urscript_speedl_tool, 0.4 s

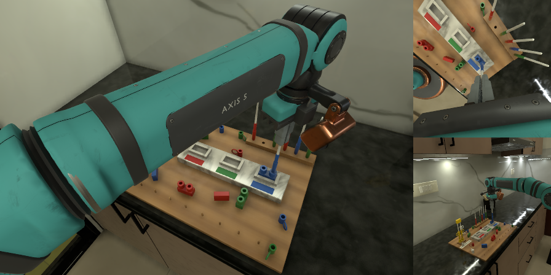R 144 391 361, -1 100 1, 84 0 55, 4. Camera 587, -4 72 69, 100 6 0

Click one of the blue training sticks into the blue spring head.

speedl(in_tool([0.000, -0.003, -0.001, 0.00, 0.00, 0.00]), a=5)
rq_move(223)
